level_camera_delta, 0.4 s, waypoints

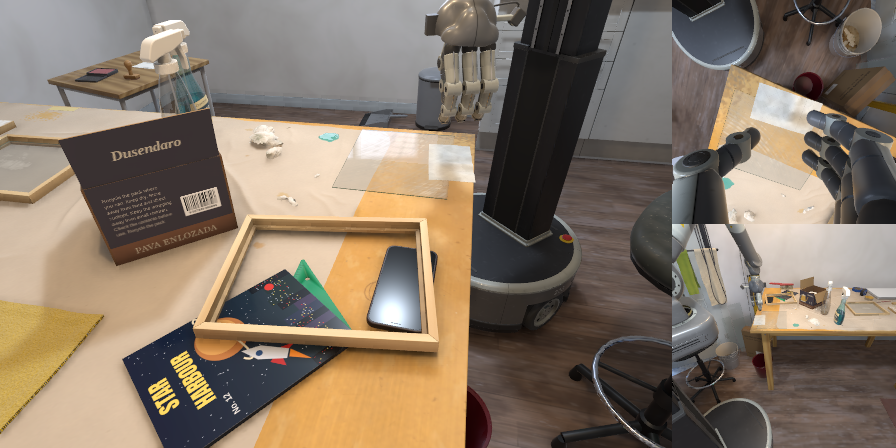R 205 296 763, 1 100 0, 9 0 -100, 59, tips 0 -44 176, 30 38 178, 0 38 178, -30 38 178. Camera 1279, -3 59 80, 100 5 0

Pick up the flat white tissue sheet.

R499571497500533501501t500501501i500502500m500502500r500502500
